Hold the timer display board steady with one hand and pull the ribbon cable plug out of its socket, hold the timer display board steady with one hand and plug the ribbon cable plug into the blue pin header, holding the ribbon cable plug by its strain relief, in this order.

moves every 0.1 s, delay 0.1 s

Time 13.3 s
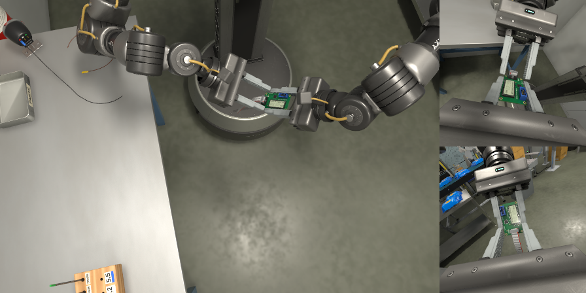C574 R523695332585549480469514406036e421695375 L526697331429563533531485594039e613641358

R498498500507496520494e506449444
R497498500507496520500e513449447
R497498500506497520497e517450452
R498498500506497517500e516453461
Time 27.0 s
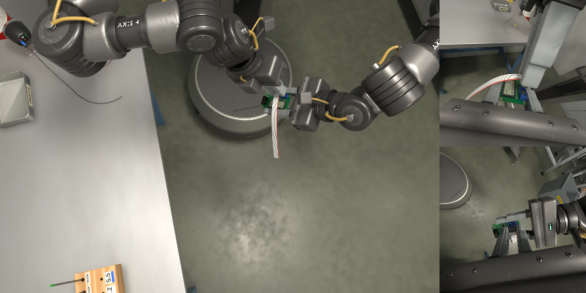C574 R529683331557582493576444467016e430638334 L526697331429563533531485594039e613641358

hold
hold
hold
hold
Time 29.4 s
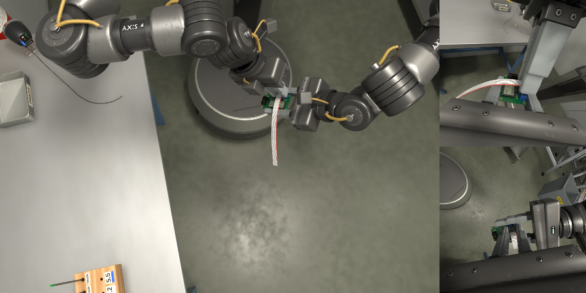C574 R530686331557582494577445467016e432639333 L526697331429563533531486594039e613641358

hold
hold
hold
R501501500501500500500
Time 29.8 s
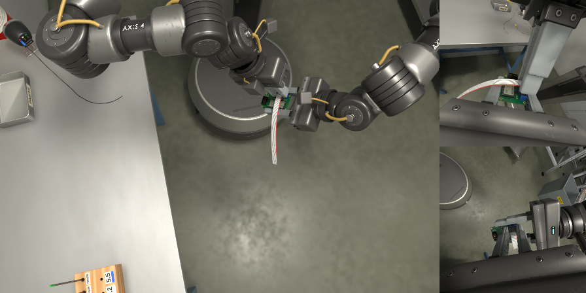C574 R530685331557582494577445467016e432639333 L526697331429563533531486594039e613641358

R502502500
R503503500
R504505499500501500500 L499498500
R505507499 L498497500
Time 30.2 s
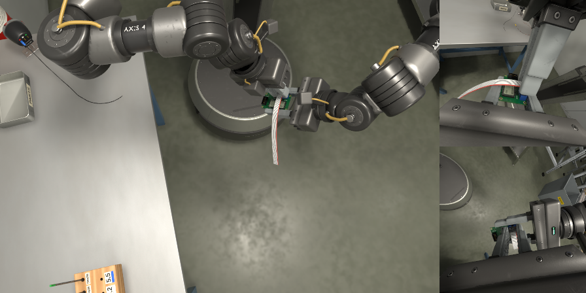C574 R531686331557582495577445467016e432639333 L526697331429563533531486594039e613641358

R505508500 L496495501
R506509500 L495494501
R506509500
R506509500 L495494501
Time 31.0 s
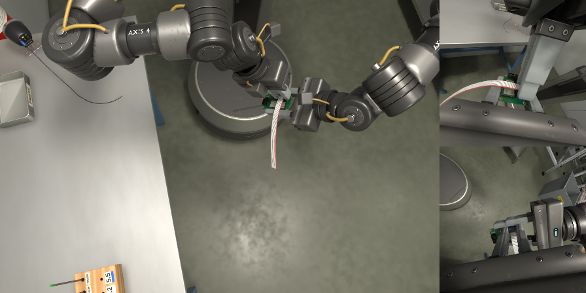C574 R532688331557582494576445466017e434640333 L526697331429563533531486594040e613641358

R497495501
R497496500
R498496500
hold
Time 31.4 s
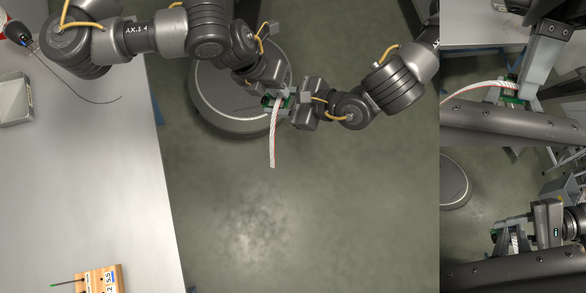C574 R531687331557582494576445466016e433640333 L525696331429563533531486594039e613641358

hold
hold
R500500500
R502501500500500500511
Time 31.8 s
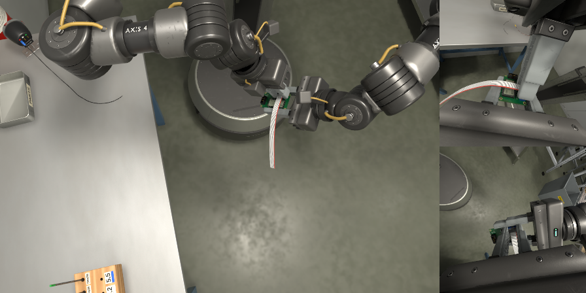C574 R531687331556582494576445466016e433640333 L525696331429563533531486594039e613641358

R501502500
L501501500
R500500500
R499499500500500500507
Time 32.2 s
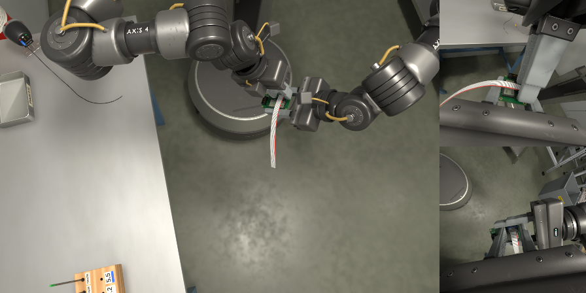C574 R532687331556582494577445466027e433640333 L526697331429563533531485594039e613641358

R496495501502502498500
R492492502505505495500
R492493503510508492500
R493498503512510490504
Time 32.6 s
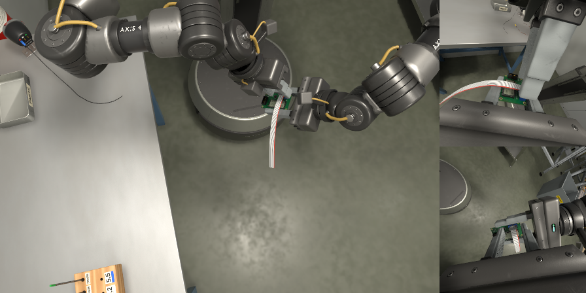C574 R530685332559580495573444461034e430640334 L526697331429563533531485594039e613641358

R495501502514511488500
R496503502514511488500
R497503502514512487500
R497503502514511488504
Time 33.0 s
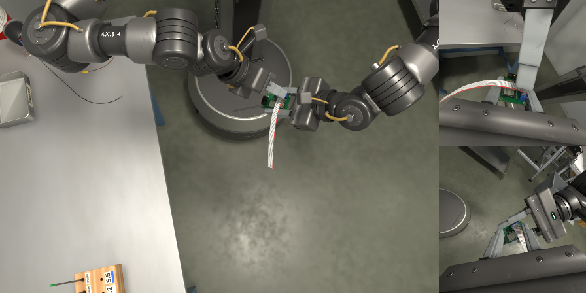C574 R528686332570571500557443441038e421646340 L526697331429563533531485594039e613641358

R497503502514512488500
R497503501514511488500
R496503501514512487500
R496503500514512487504
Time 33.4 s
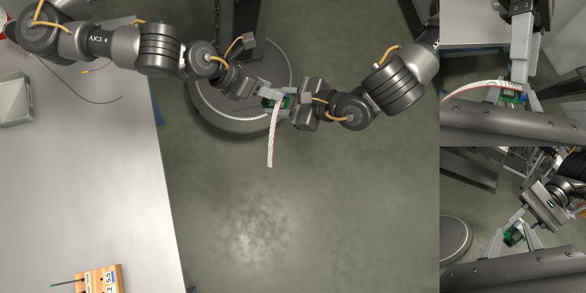C574 R527687333581559500538448423042e413654347 L526697331429563533531486594039e613641358

R496503501514512488500 L500500500
R496503501514511488500
R496503501514511488500
R496503500514512487503
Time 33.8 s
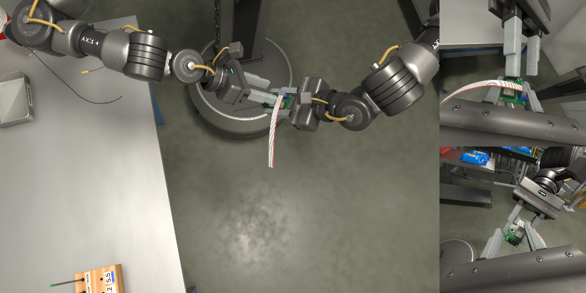C574 R525688333589546497518460410046e406660356 L526697331429563533531485594039e613641358

R496503500514512488500
R495503500514512488500
R495502500514512488500
R495503500514512487503
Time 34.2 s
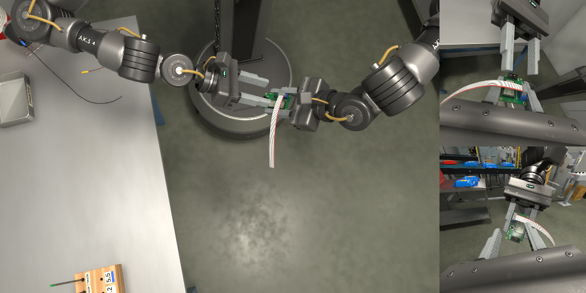C574 R523689333594533490498477403049e401666364 L526697331429563533531485594039e613641358

R495503500514512487500
R495504500514512488500
R496504499514512488500
R497505499513511488500
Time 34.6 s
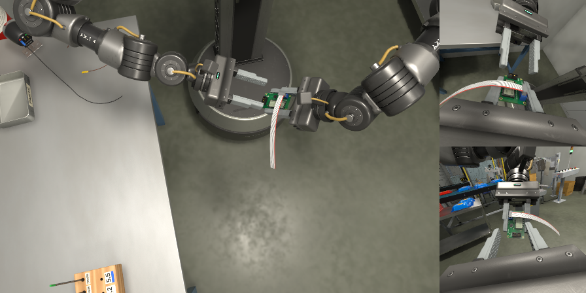C574 R521690333596520480480497402052e398671373 L526697331429563533531485594039e613641358

R501509498511509490500
R505512498508507493500e506515509
R505509499504504496500e506510503
R503505500
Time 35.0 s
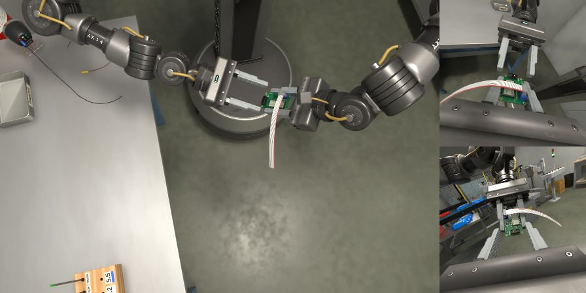C574 R522694332595512471470513406052e398677378 L526697331429563533531486594039e613641358

hold
hold
hold
hold
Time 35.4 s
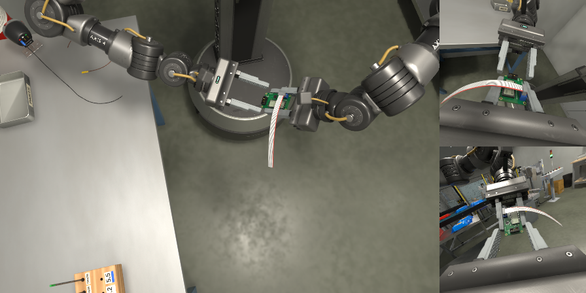C574 R522695332595511470469514406052e399678378 L526697331429563533531485594039e613641358

hold
hold
hold
hold
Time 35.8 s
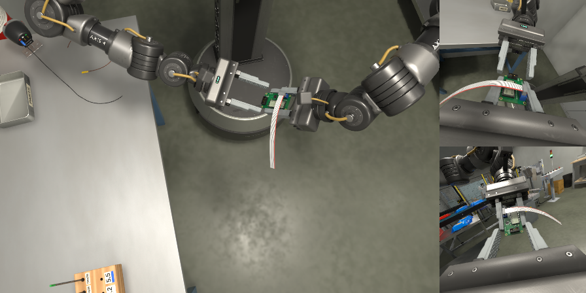C574 R522695332595511470469514406052e399678378 L526697331429563533531485594039e613641358

hold
hold
hold
hold
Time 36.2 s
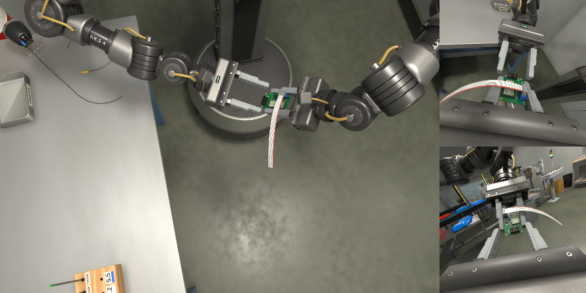C574 R522695332595511470469514406052e399678378 L526697331429563533531485594039e613641358

hold
hold
hold
R502501499500501501496
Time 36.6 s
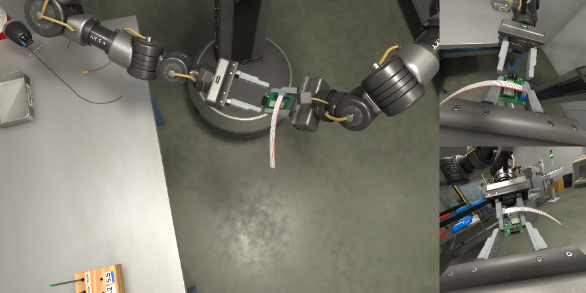C574 R522695332595511470469514406052e399678378 L526697331429563533531485594039e613641358

R504501499499501501460
R504501499499501501460
R502500500500500500460
R501500500500500500500
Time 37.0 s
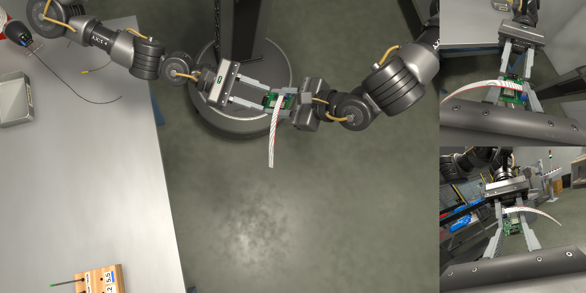C574 R523695332594512469468513406039e400679378 L526697331430563533531486594039e613641358

R501500500
hold
hold
hold
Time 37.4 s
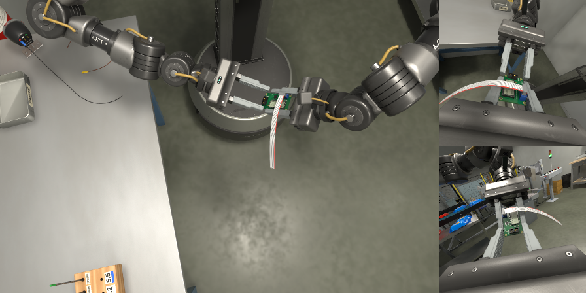C574 R523695332594512469468513406039e400679378 L526697331430563533531486594039e613641358

hold
hold
L499499501500500500519
hold
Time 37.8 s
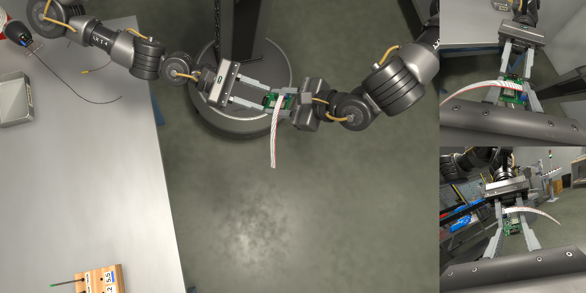C574 R523695332594512469468513406039e400679378 L526697331430563533531486594039e613641358

hold
hold
L500500500500500500506
R496499502 L504497498
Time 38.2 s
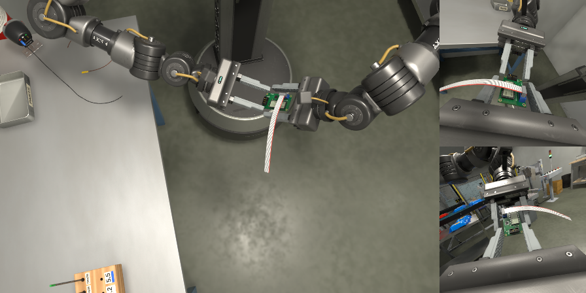C574 R523695331594512469468513406039e400679378 L526697331430563533531486594061e613641358

R488499504 L510493495500500500504
R476499503501502501500 L518487492
R466499498502505502500 L524483490500500500503
R460500487504510504500 L527480489
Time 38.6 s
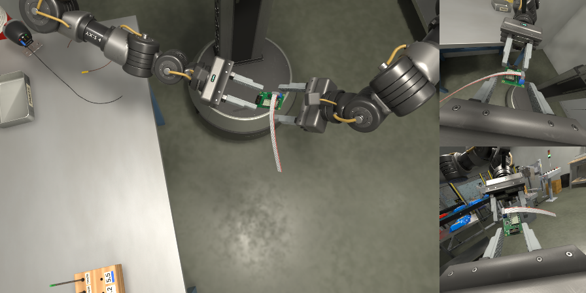C574 R517695332594513468466513407039e397676380 L530693329430563533531486594068e614639358

R459500474505515506500 L528479488
R460502465506518508500 L526481489
R460501462506519508500 L521484490
R460502463507518508500 L514490493
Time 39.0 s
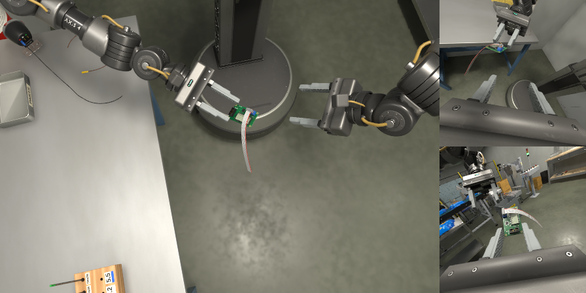C574 R502695322585523452448516416039e389667384 L540686325430563533531486594068e618631358

R458501463507519508500 L507495497500500500503
R457501464507519508500
R455502465507519508500
R453501465507519508500
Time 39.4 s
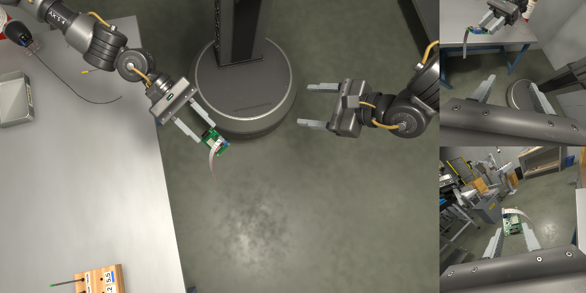C574 R486696308568536436428517433039e385659384 L543684323429563533531486594071e619628358

R452502467507519508500
R450501467507519508500
R449501468507519508500
R448501469507519508500 L500500500
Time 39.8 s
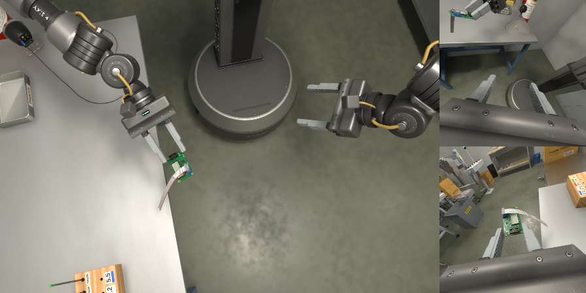C574 R467696295546549426412514454039e383652383 L543684323429563533531486594071e619628358

R448503470507518509500
R447507470507518509500
R449513471507518508500
R455524475506516507500e508506488
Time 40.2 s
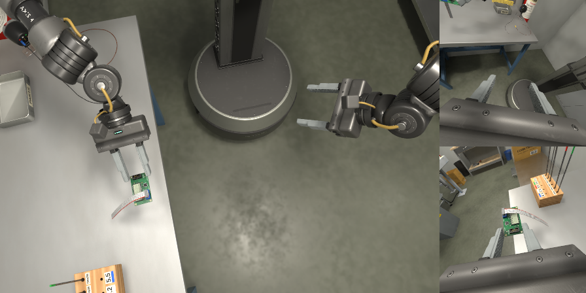C574 R447698284522559422403507478039e383649380 L543684323429563533531486594071e619628358

R462534479505514506500
R475542486503509504500
R486547493502506503500
R494551498
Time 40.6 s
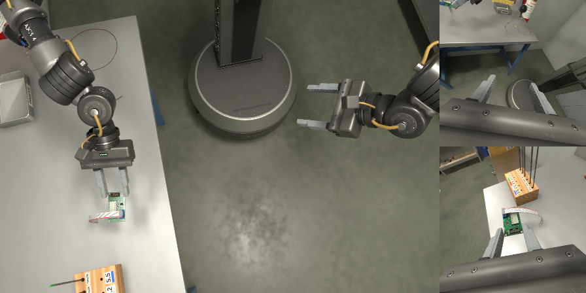C574 R434711276505565424400501494039e387653376 L543684323430563533531486594071e619628358

R499551500
R501549501
R501546501
R501536501
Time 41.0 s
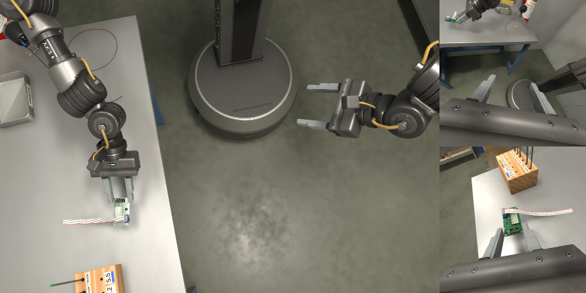C574 R433730275503565424400500496039e391663376 L543684323430563533531486594071e619628358

R501522501
R501511501
R501507501
R500504501
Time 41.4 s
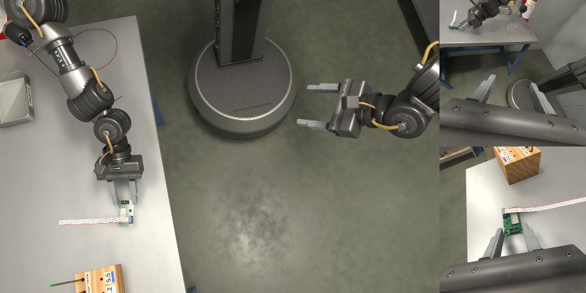C574 R433739275503565424400500495039e394668376 L543684323430563533531486594071e619628358

hold
R500500500
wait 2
R500500500500500500515
hold
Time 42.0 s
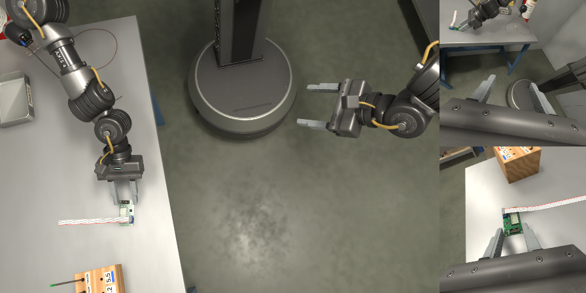C574 R433739276503565424400500495039e394669376 L543684323430563533531486594071e619628358

hold
hold
R501498500
R501493502
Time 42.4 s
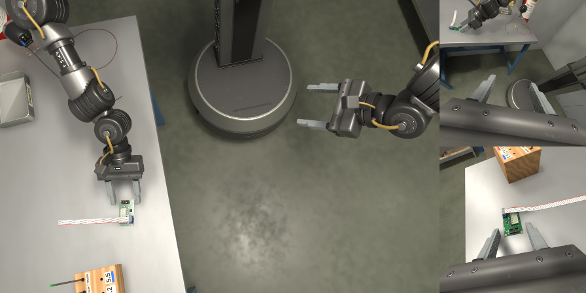C574 R433740276503565424400500495054e394669376 L543684323430563533531486594071e619628358

R500487504500500500506
R499481507
R499476510500500500504
R497471514
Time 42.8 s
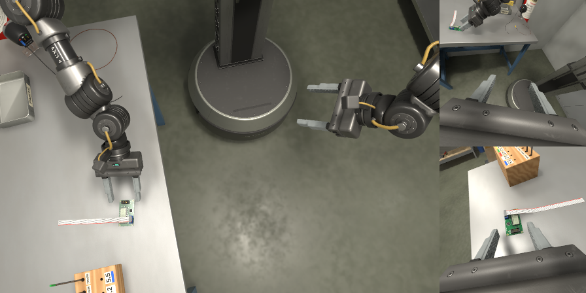C574 R433734277503565424400500495064e392666377 L543684323429563533531486594071e619628358

R496469519500500500504
R494468523
R494469524
R494473521
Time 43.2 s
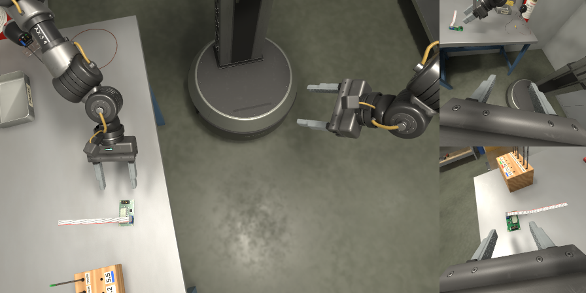C574 R431722285503565424400500496068e386657381 L543684323429563533531486594071e619628358

R496479516
R498489509
R499496503500500500503
hold
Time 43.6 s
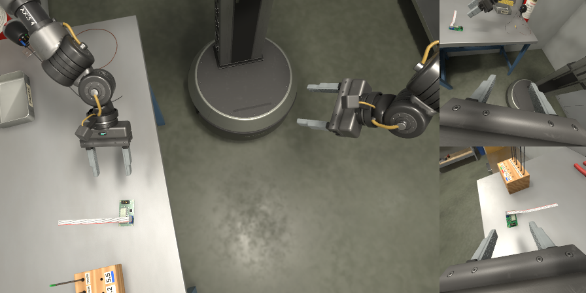C574 R430715290503565424400500496068e381649385 L543684323429563533531486594071e619628358

hold
hold
hold
hold
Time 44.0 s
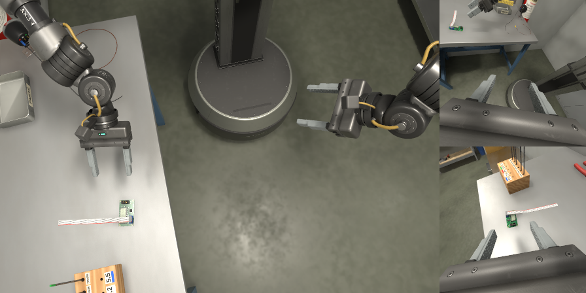C574 R430716290503565424400500496071e381649385 L543684323430563533531486594071e619628358

hold
hold
hold
hold
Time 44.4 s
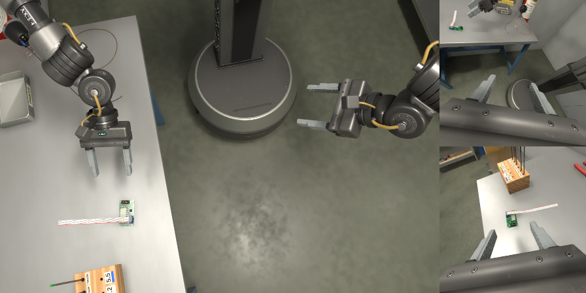C574 R430716290503565424400500496071e381649385 L543684323430563533531486594071e619628358

done
